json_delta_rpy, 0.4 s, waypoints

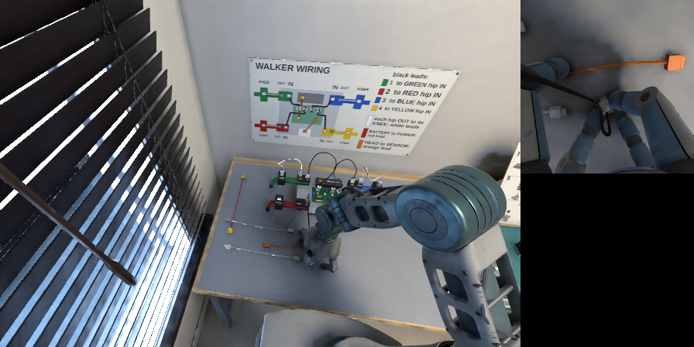R 375 58 19, 0 0 -100, -69 -72 0, 84, tips 0 -71 158, 16 0 159, 0 32 158, -16 0 159. Base. Camera 17 178 806, 65 13 -75, 19 -98 0

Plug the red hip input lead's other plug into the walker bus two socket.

{"arm": {"position": {"x": 0.1, "y": -0.1, "z": -0.3}, "thumb": {"thumb_x": 0.0, "thumb_y": -0.2, "thumb_z": 0.0}, "index": {"index_x": -12.5, "index_y": 0.0, "index_z": -3.7}, "middle": {"middle_x": 0.0, "middle_y": 0.1, "middle_z": 0.0}, "ring": {"ring_x": 12.4, "ring_y": 0.0, "ring_z": -3.4}}}
